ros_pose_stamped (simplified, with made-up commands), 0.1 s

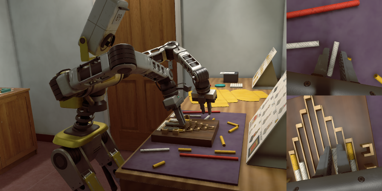R 439 30 73, 34 2 -94, 5 -100 0, 11. L 488 282 48, 4 34 -94, 99 -12 0, 21. Base. Camera 775 -1024 457, -42 88 -23, 90 42 -6
right_pose: {position: {x: 0.4393, y: 0.0303, z: 0.0733}, orientation: {x: -0.984, y: -0.025, z: -0.174, w: 0.004}}
right_gripper: {position: 0.0115}
left_pose: {position: {x: 0.4875, y: 0.2819, z: 0.0478}, orientation: {x: -0.737, y: -0.653, z: -0.131, w: 0.115}}
left_gripper: {position: 0.0215}
base: {forward: 0.0000, left: 0.0000, turn_left: 0.000}

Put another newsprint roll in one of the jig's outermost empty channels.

right_pose: {position: {x: 0.4393, y: 0.0303, z: 0.0723}, orientation: {x: -0.984, y: -0.026, z: -0.174, w: 0.004}}
right_gripper: {position: 0.0095}
left_pose: {position: {x: 0.4897, y: 0.2858, z: 0.0458}, orientation: {x: -0.738, y: -0.652, z: -0.131, w: 0.114}}
